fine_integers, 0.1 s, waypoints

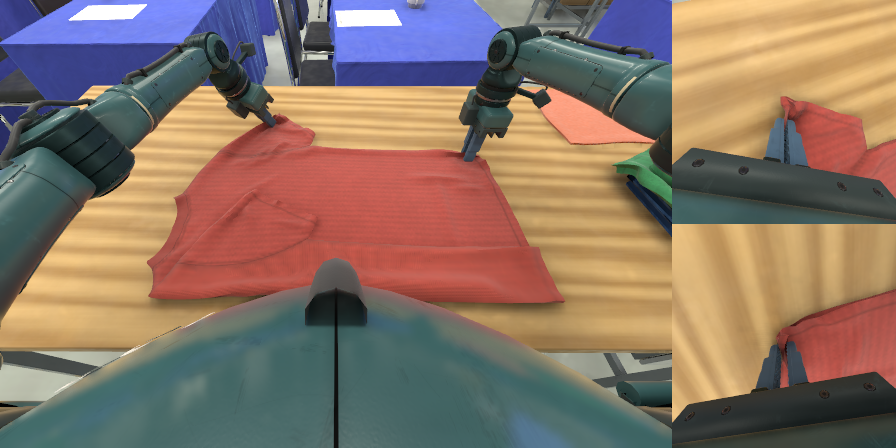R 593 -301 814, -8 -1 -100, -100 -1 8, 10. L 714 170 817, 36 -31 -88, -57 -82 6, 3. Base. Head 0 54. Camera 101 0 1216, 59 0 -81, 0 -100 0
59273,-30055,81380,21899,-21688,-737,1046,71434,16996,81681,27416,-8427,6567,294,0,0,0,4,9425

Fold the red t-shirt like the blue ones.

58961,-30026,81171,21775,-21691,-802,121,71370,16981,81295,27416,-8389,6569,0,4,-6,-1,156,9397
